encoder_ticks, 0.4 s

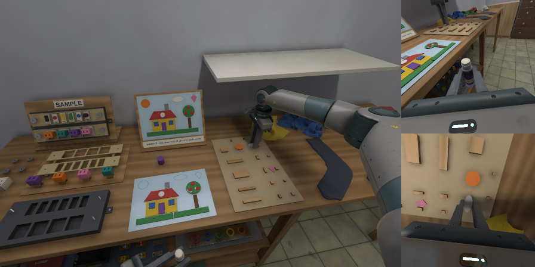R joints 81 46 -89 72 -94 82 -62, 704 -408 826, 0 0 -100, 100 -4 0, 25. L joints 54 43 -126 141 -41 -51 -97, 320 1 775, 42 -80 -42, -88 -47 0, 27. Torso joints 670. Base. Head -12 39. Camera 139 -18 1406, 76 -16 -63, -21 -98 0
2966,2572,1035,2866,975,2986,1346,25,2663,2536,610,3647,1578,1466,942,27,670,0,0,2048,1913,2492

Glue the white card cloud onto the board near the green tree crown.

2982,2584,1039,2914,978,3006,1381,17,2662,2537,610,3647,1578,1466,942,0,670,0,0,2048,1913,2491
